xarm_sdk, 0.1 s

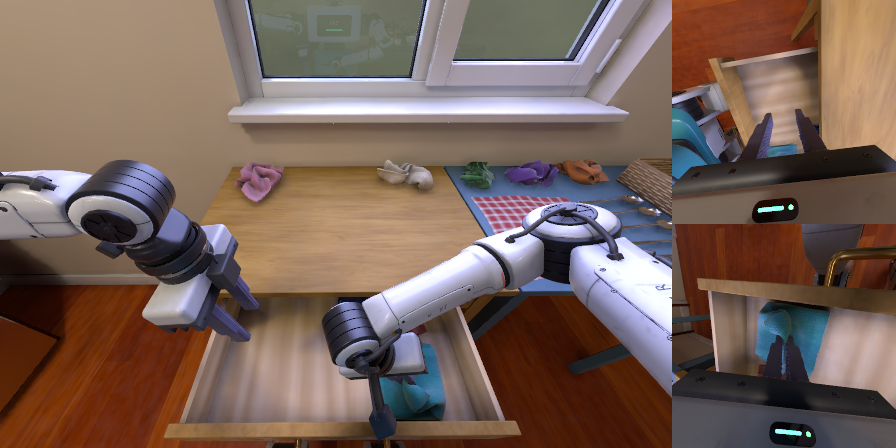R 264 -137 747, 0 -46 -89, 3 89 -46, 7. L 316 154 892, 0 -14 -99, 100 0 0, 42. Base. Head 0 45. Camera 151 0 1285, 71 0 -71, 0 -100 0
right.set_servo_cartesian([263.8, -137.3, 746.8, -152.3, 1.0, 178.6])
right.set_gripper_position(45)
left.set_servo_cartesian([316.1, 153.7, 891.9, -179.9, 8.3, 89.7])
left.set_gripper_position(281)
base.move(0.0, 0.0, 0.0)
head.move(0.0, 45.0)

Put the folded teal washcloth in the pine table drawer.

right.set_servo_cartesian([263.9, -136.4, 745.1, -151.9, 0.9, 178.6])
right.set_gripper_position(29)
left.set_servo_cartesian([316.0, 153.6, 891.9, -179.9, 8.4, 89.7])
base.move(-0.1, 0.0, 0.0)
